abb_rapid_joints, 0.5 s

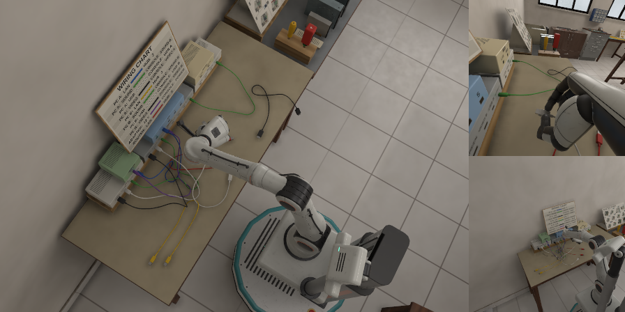R joints -1 17 98 -74 82 120, 656 -170 77, 39 -21 -90, -39 -92 4, 2, tips 25 49 154, 26 80 157, 9 64 89, -14 61 79, -31 59 72. Torso joints 375. Base. Camera 233 501 1973, 13 -31 -94, -85 -52 6
MoveAbsJ [-1.3,17.3,98.5,-73.7,81.9,120.4], vmax, fine, tool0;
g_MoveTo 1.9;
Set_thumb [25.0,48.9,154.5];
Set_index [25.7,80.1,156.9];
Set_middle [9.4,64.0,88.6];
Set_ring [-14.1,61.3,79.1];
Set_little [-31.1,59.1,72.0];
Set_torso [374.7];
Set_base [0.0,0.0,0.0];

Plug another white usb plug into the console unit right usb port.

MoveAbsJ [4.7,18.6,99.1,-71.2,60.5,115.7], vmax, fine, tool0;
g_MoveTo 0.0;
Set_thumb [26.1,63.8,147.5];
Set_index [28.6,66.3,149.4];
Set_middle [9.4,64.0,88.5];
Set_ring [-14.3,61.3,79.1];
Set_little [-30.5,59.1,72.2];
Set_base [0.0,-0.1,0.0];
